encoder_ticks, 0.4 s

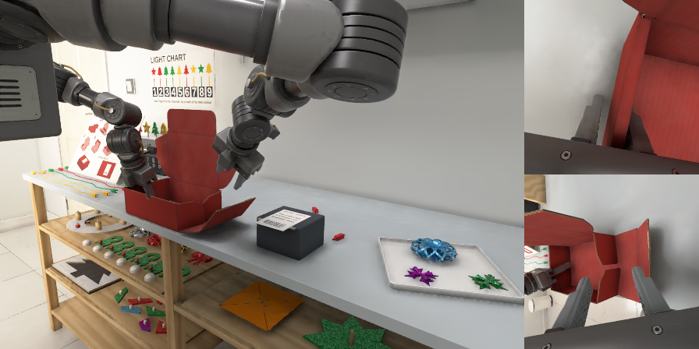R joints 70 62 -89 123 -34 -16 -40, 496 -213 957, 42 57 -70, 8 -80 -60, 50. L joints 78 21 -108 95 -61 -33 -26, 552 148 823, 35 -1 -94, -11 -99 -3, 24. Torso joints 784. Base. Camera -158 -708 1149, 83 51 -22, 52 -85 1
2842,2749,1036,3448,1664,1864,1589,50,2930,2288,821,3132,1350,1675,1748,24,784,0,0,2048

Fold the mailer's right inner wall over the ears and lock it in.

2863,2744,1032,3425,1592,1863,1701,50,2921,2287,815,3131,1367,1650,1743,24,783,0,0,2048
